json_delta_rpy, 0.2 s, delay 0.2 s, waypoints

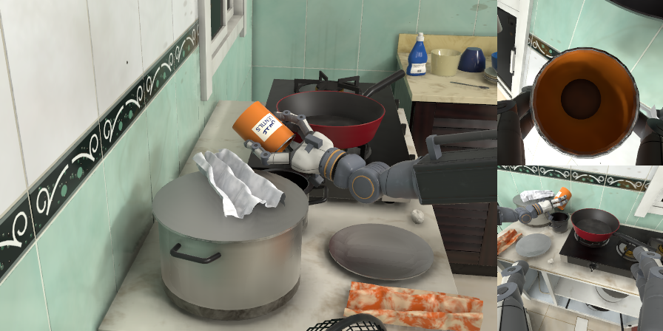R 588 -190 348, 50 75 -45, 86 -50 12, 126, tips 0 -75 146, 12 74 147, -12 74 147. L 797 349 210, 97 21 14, -15 94 -32, 68, tips 0 46 145, 12 -39 147, -12 -39 146. Camera -91 1084 668, 72 -56 -42, -61 -79 0

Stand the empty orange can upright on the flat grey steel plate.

{"right": {"position": {"x": -0.3, "y": 0.6, "z": 0.3}}, "left": {"position": {"x": -8.5, "y": -5.2, "z": 1.7}, "rotation": {"roll": -6.7, "pitch": 2.6, "yaw": -0.1}, "grip": 0.43, "thumb": {"thumb_x": 0.0, "thumb_y": -24.6, "thumb_z": -3.0}, "index": {"index_x": 0.0, "index_y": 18.9, "index_z": -2.9}, "middle": {"middle_x": 0.0, "middle_y": 18.7, "middle_z": -2.9}}}
